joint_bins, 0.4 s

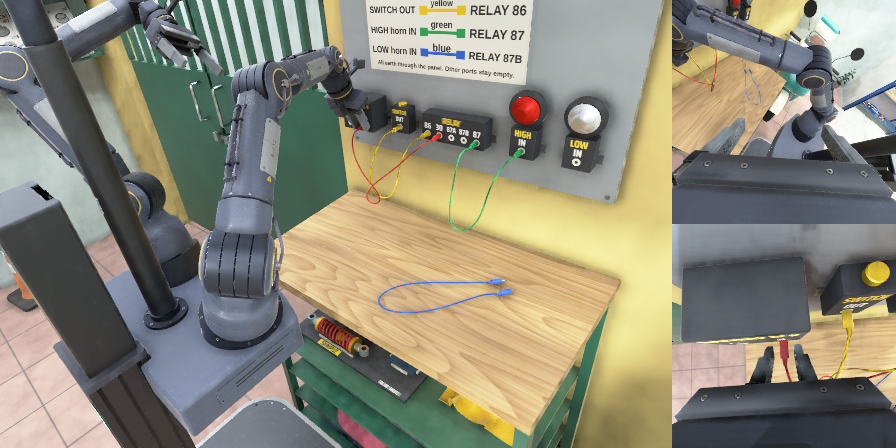R joints -43 64 -33 45 0 59 26, 671 62 309, 45 0 -89, 0 -100 0, 28. L joints -40 -16 -32 91 26 95 135, 296 175 566, 3 -82 -58, -85 -32 42, 110. Torso joints 562. Base. Camera -221 -779 783, 56 63 -54, 68 -72 -13

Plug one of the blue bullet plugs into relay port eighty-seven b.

111 104 122 166 123 119 134 93 128 128 128 128 128 128 128 255 128 128 128 128
